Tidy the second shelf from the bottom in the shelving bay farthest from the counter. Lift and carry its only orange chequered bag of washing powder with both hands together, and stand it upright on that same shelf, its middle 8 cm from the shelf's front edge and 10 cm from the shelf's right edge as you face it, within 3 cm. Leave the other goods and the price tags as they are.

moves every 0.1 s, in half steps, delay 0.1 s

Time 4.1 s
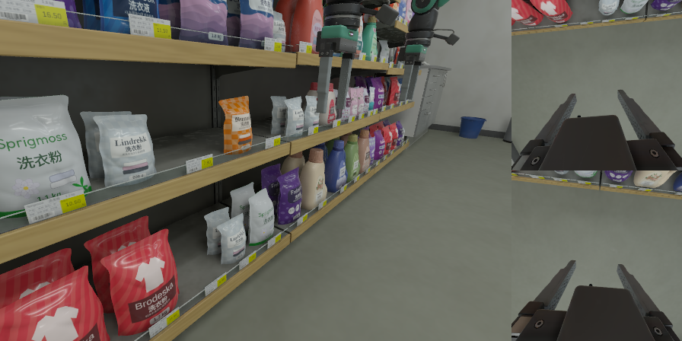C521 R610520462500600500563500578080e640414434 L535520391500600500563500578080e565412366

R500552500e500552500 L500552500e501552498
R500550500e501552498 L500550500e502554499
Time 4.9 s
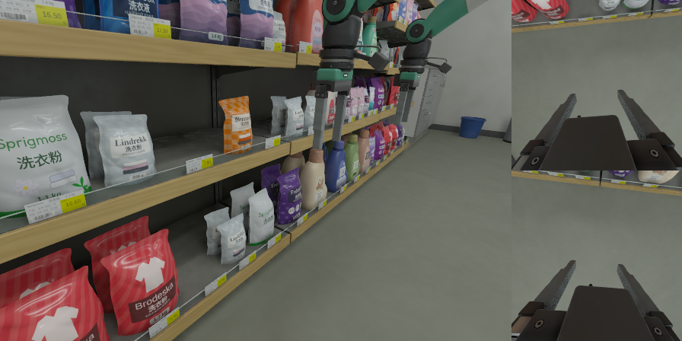C521 R610537462500600500563500578080e640432434 L535537391500600500563500578080e565430366

R499552502e500552500 L500552500e501552498
R500550500e501552498 L500550500e502554499
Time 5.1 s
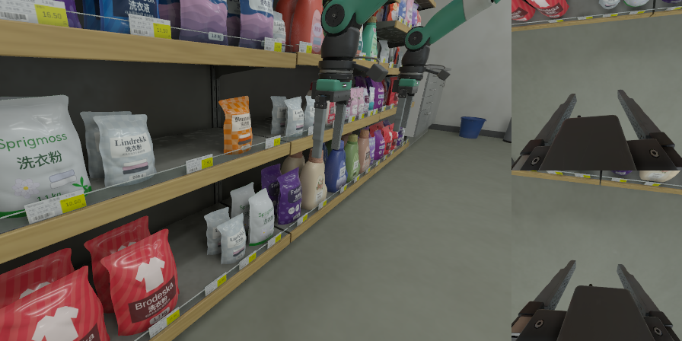C521 R609541462500600500563500578080e640436434 L535542391500600500563500578080e565434366

R500550500e502552499 L500552500e502554499
R500554500e500554500 L500554500e500554500
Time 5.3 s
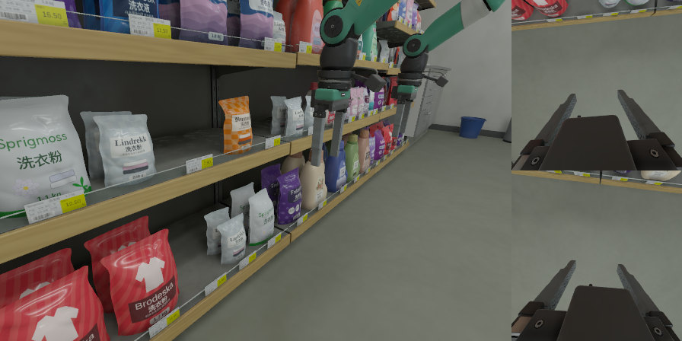C521 R609546462500600500563500578080e640441434 L535546391500600500563500578080e565439366

R500554500e500554500 L500554500e500554500
R500554500e500554500 L500552500e501554498
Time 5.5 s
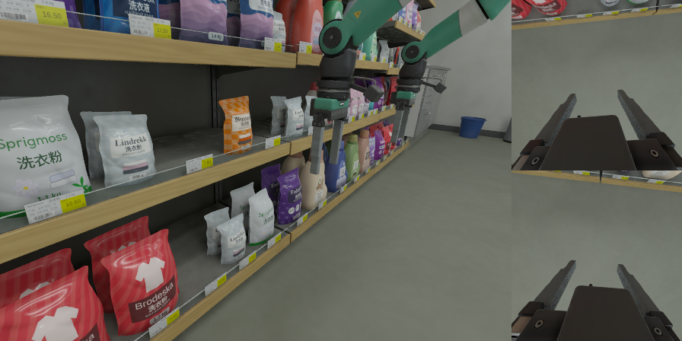C521 R610552462500600500563500578080e640446434 L535552391500600500563500578080e565444366

R500554500e500554500 L500554500e500552500
R500554500e500554500 L500552500e500554500
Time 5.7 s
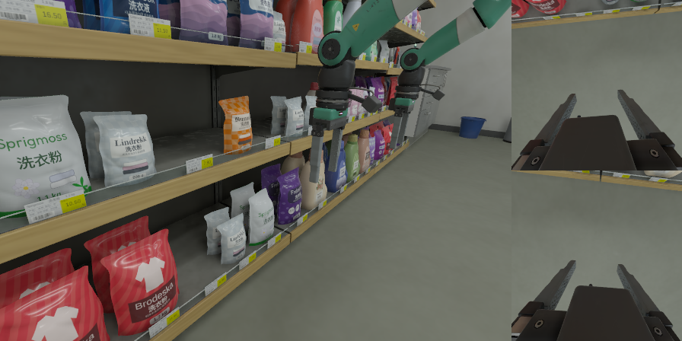C521 R609555462500600500563500578080e640450434 L535555391500600500563500578080e566448366

R500554500e500554500 L500554500e498552501
R500552500e501552498 L500552500e501554498
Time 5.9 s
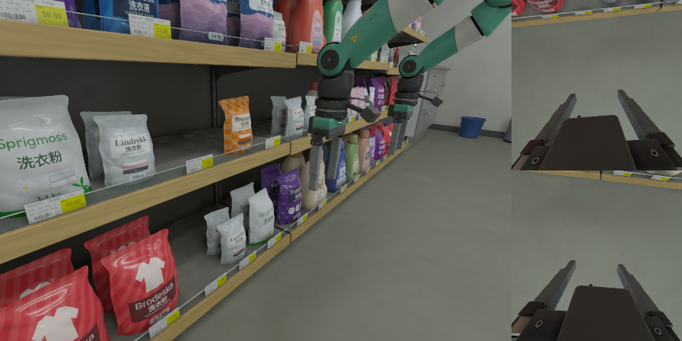C521 R610560462500600500563500578080e640455434 L535559391500600500563500578080e565453366

R500552500e500552500 L500554500e500552500
R500552500e500552500 L500554500e500552500
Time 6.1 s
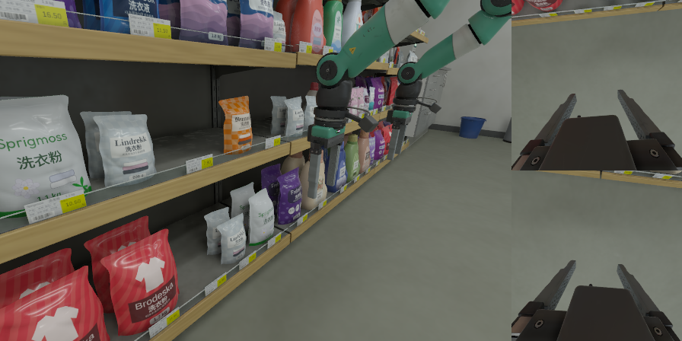C521 R609565462500600500563500578080e640459434 L535565391500600500563500578080e565457366

R500554500e500552500 L500554500e500552500
R500552500e500554500 L500552500e501554498
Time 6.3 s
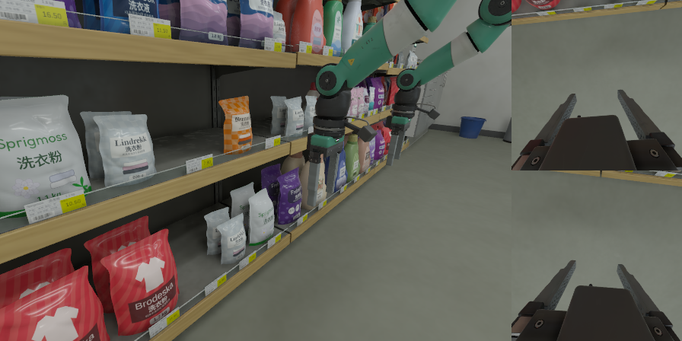C521 R609568462500600500563500578080e640464434 L535569391500600500563500578080e565461366

R500554500e500554500 L500554500e500554500
R500554500e500554500 L500554500e500554500
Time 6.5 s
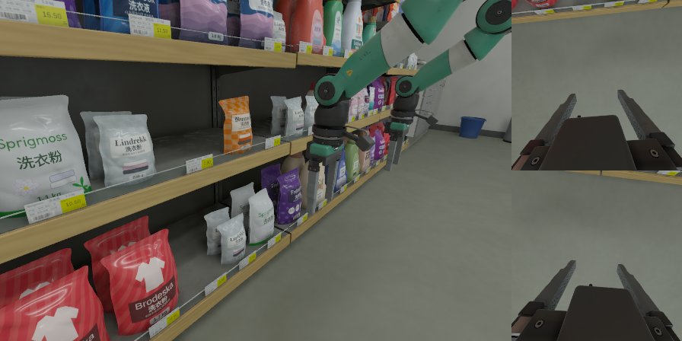C521 R609574462500600500563500578080e640468434 L535574391500600500563500578080e565466366

R500554500e500554500 L500554500e500554500
R500552500e502554499 L500550500e502554499
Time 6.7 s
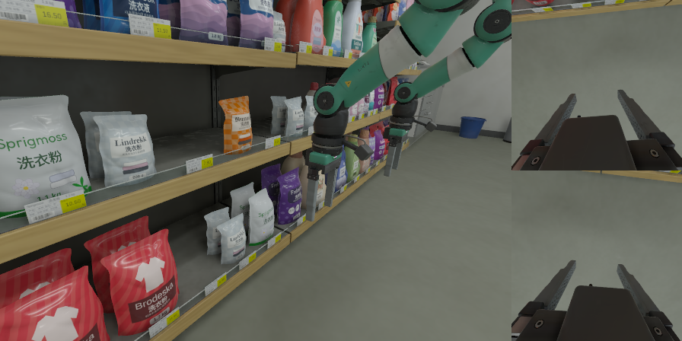C521 R610578462500600500563500578080e640473434 L535578391500600500563500578080e565471366

R500550500e502552499 L500550500e503554497
R500552500e500552500 L500554500e500552500
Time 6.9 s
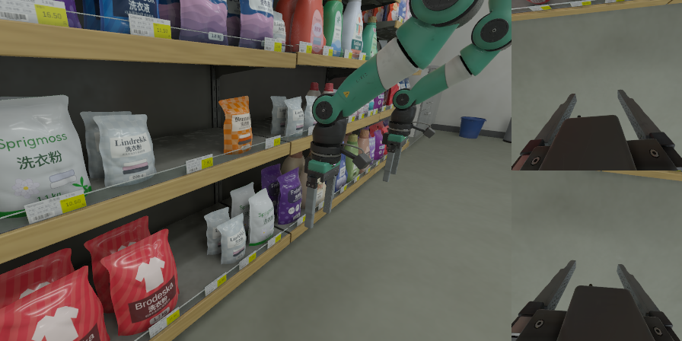C521 R609583462500600500563500578080e640477434 L535583391500600500563500578080e566475366

R500552500e500554500 L500554500e500554500
R500550500e503554497 L499550502e503554497
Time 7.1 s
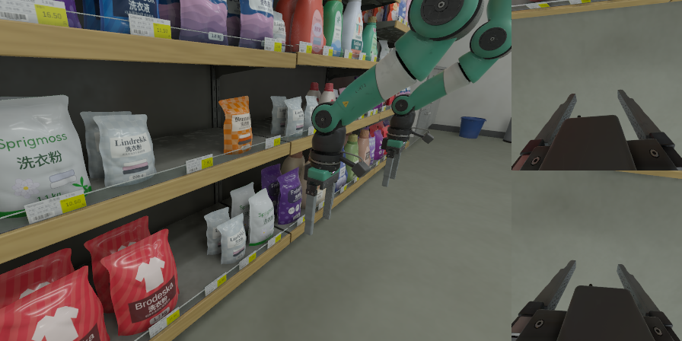C521 R610586462500600500563500578080e640482434 L535587391500600500563500578080e565480366

R500544500e508554494 L500542500e512556489
R501536498e509546492 L501534498e514550489
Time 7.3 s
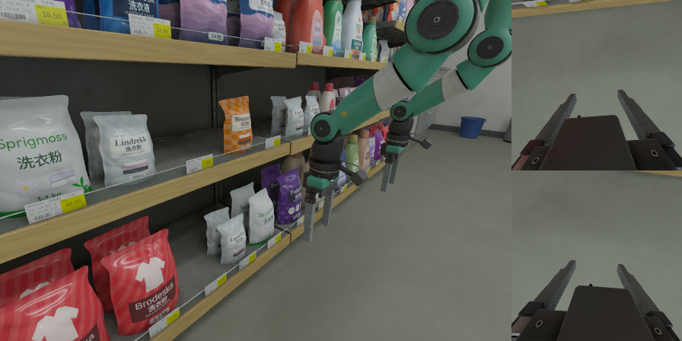C521 R609591462500600500563500578080e641486434 L535591391500600500563500578080e566484365

R500526500e506534495 L500526500e509538492
R500518500e502520499 L500518500e503522497
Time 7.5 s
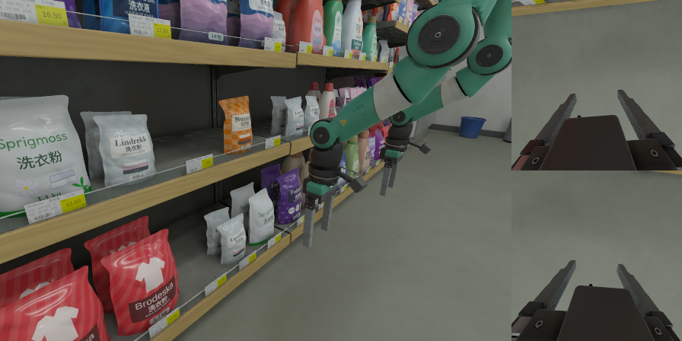C521 R610594462500600500563500578080e641490433 L535594391500600500563500578080e567488364

hold
hold
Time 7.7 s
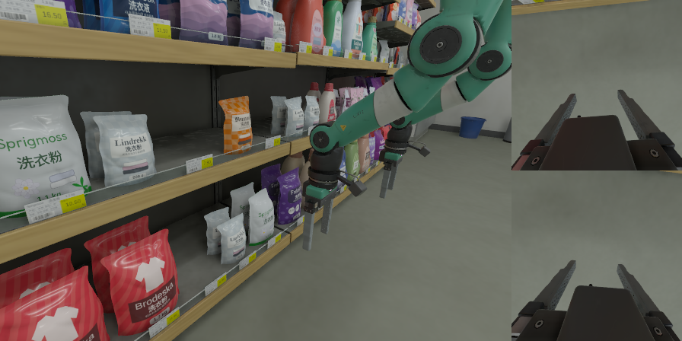C521 R609595462500600500563500578080e642491433 L535595391500600500563500578080e567489364

hold
hold
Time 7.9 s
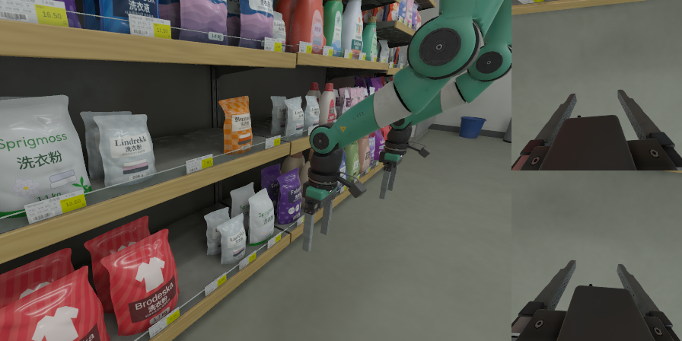C521 R610595462500600500563500578080e641491433 L535595391500600500563500578080e567489364

hold
R500504500 L500504500
R500514500e500514500 L500514500e499512502
R500528500e500528500 L500528500e500528500
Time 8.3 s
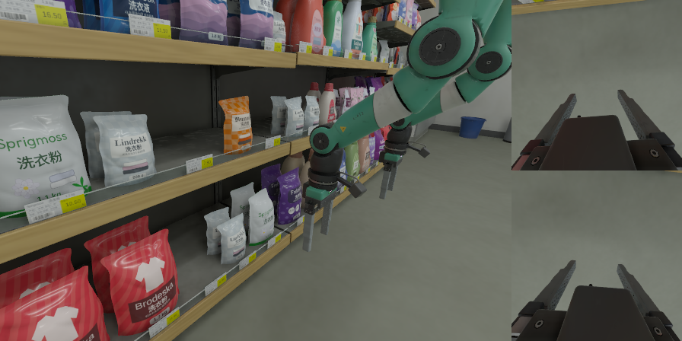C521 R610596462500600500563500578080e641491433 L535596391500600500563500578080e567490365

R500544500e500544500 L500546500e498544501
R500558500e494550505 L500558500e491548508
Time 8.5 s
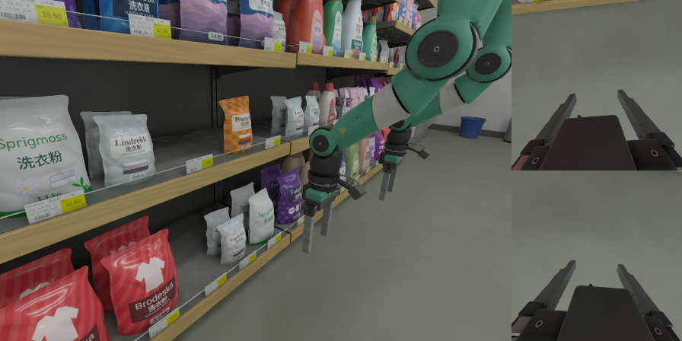C521 R609598462500600500563500578080e641495433 L535598391500600500563500578080e567493365

R500564500e491552508 L500566500e486548513
R498562501e494552507 L498560501e490550507
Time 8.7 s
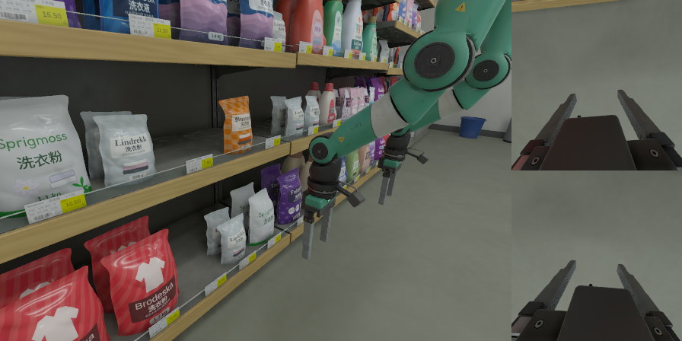C521 R610603462500600500563500578080e640499434 L535603391500600500563500578080e566497366

R498556501e498554501 L498556501e497552503
R500552500e501554498 L500552500e502556499
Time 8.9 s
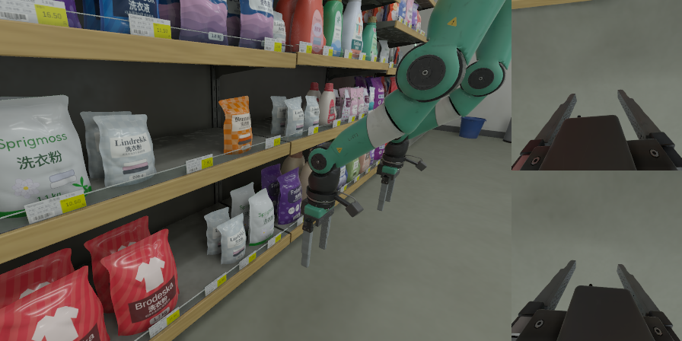C521 R609610462500600500563500578080e640503434 L535610391500600500563500578080e565501366

R501554498e500554500 L502556499e500554500
R500554500e500554500 L501554498e500554500
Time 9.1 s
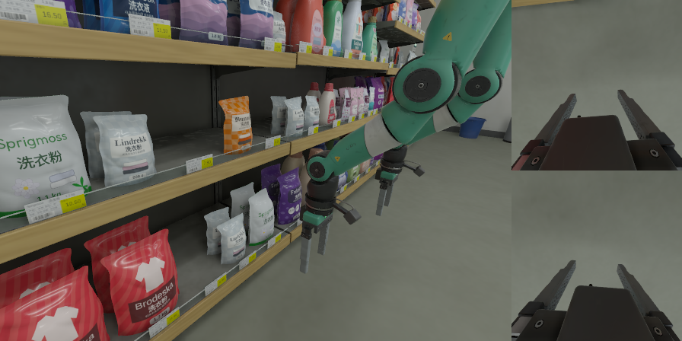C521 R609614462500600500563500578080e640508434 L535614391500600500563500578080e565506366

R500554500e500554500 L500554500e500554500
R499552502e502554499 L498550499e503554497
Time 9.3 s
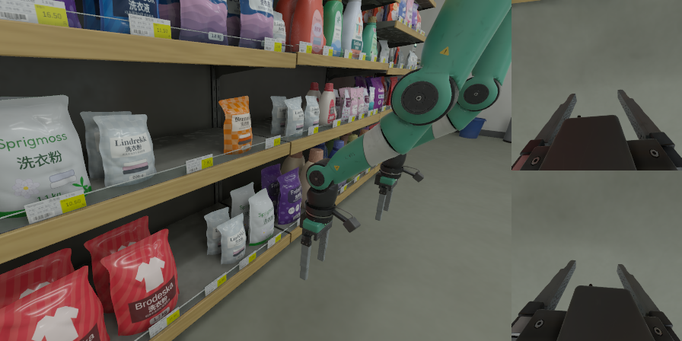C521 R609618462500600500563500578080e640513434 L535618391500600500563500578080e565511366

R500552500e502554499 L500552500e502554499
R500550500e502554499 L502550501e503554497
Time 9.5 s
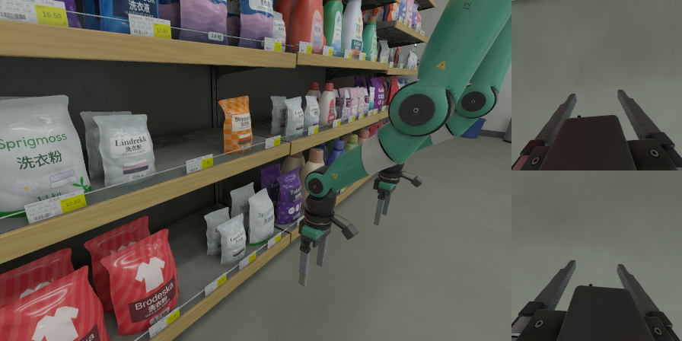C521 R609622462500600500563500578080e640517434 L535622391500600500563500578080e566515366

R500544500e508554494 L500544500e510556493
R500530500e509542490 L500530500e514546489
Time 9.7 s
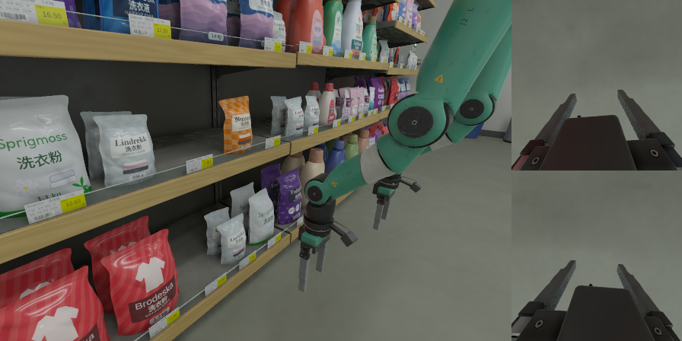C521 R609626462500600500563500578080e640522434 L535626391500600500563500578080e566520366

hold
hold
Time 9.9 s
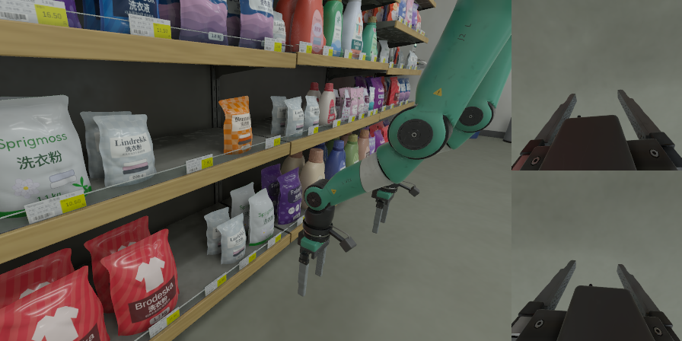C521 R609629462500600500563500578080e642525433 L535629391500600500563500578080e567523364

hold
hold
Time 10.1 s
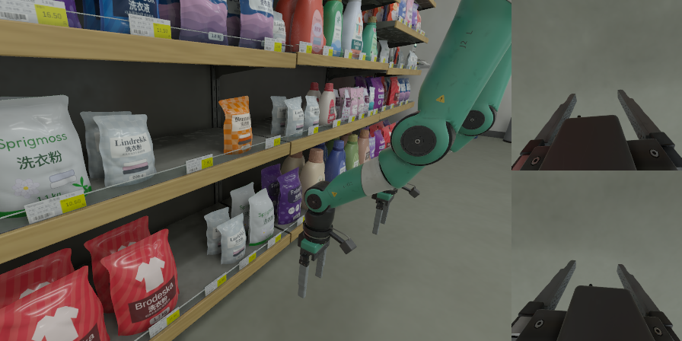C521 R609629462500600500563500578080e642525433 L535629391500600500563500578080e567523364

hold
hold
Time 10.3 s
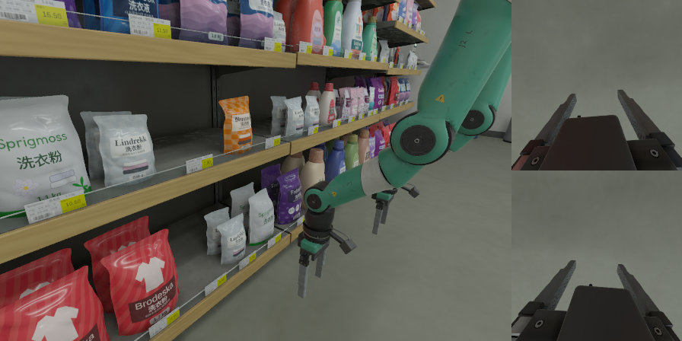C521 R609629462500600500563500578080e641525433 L535629391500600500563500578080e567523364

R483494516505500504460 L485492516505500506460
R461484534512498510460 L465484535509502511460
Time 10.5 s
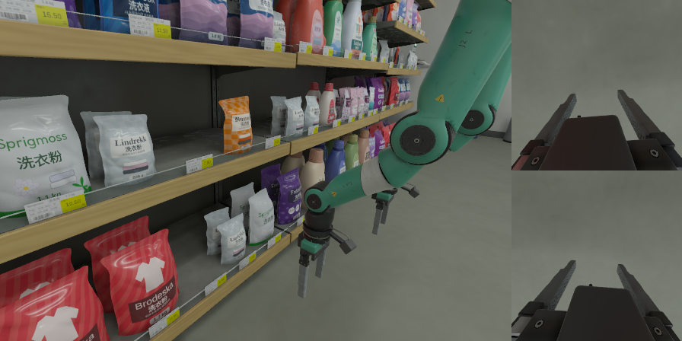C521 R608629463499600501563500578078e641525433 L534628392499600501563500578080e567523364

R429470558518496518460 L439470559515502519460
R408458573522496523460 L422458573520504525460
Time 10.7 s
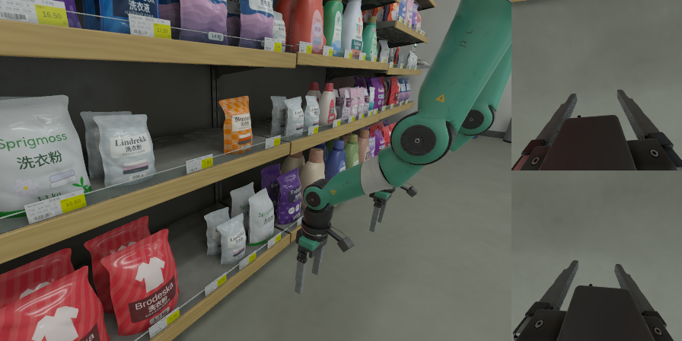C521 R604627467495600505562499578056e641525433 L530627395495600504564500577063e567523365

R394448577526496526460 L414446581523502530460
R390440576528494527460 L414440581524502530460
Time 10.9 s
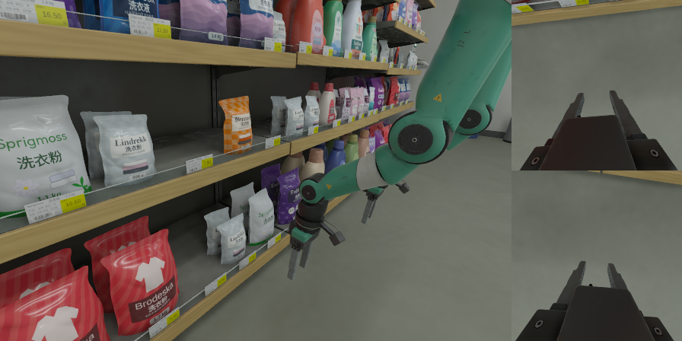C521 R595623473488599512562498579034e639525435 L523623402487599510564501577034e567523365

R390432570527494529467 L417434582524502530465
R391426566527494529500 L422428579524504530500
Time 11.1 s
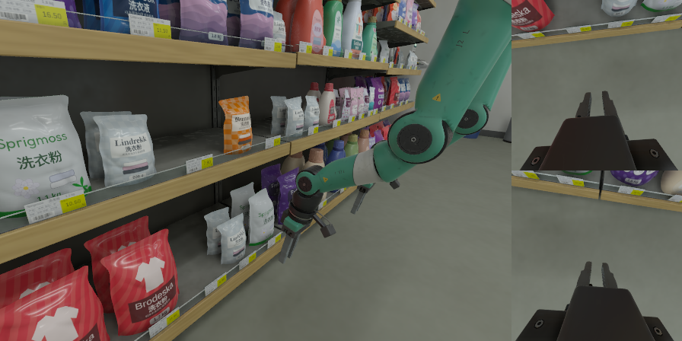C521 R586617479480596519560497580005e638525435 L516617409478596517565501576006e567523366

R391420560524494530500 L426420580524504530500
R392416554524494530500 L429414577525502528500
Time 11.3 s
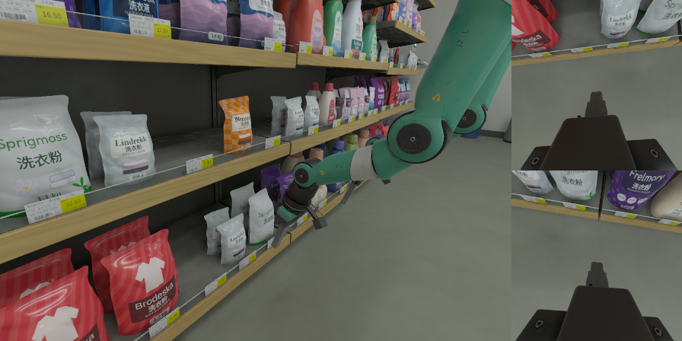C521 R577611485471592526559496580000e637525436 L509611416470592524565502576000e567523366

R394412548523494530500 L434410574527502529500
R396408542523494530500 L439406572525502528500
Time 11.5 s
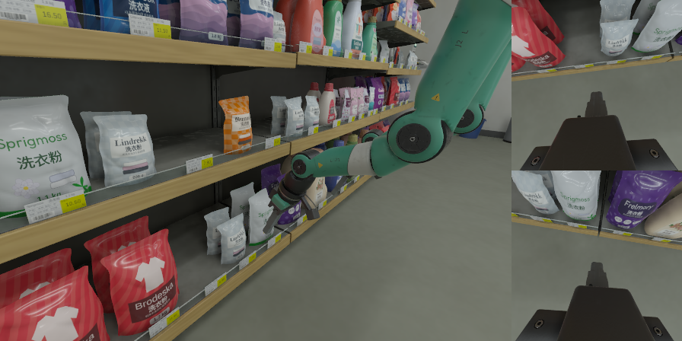C521 R568603489463587531558495581000e636524437 L503603422463588531566501575000e567523366

R398402537521494529500 L444402569525504528500
R401398531520494531500 L447398566526504526500
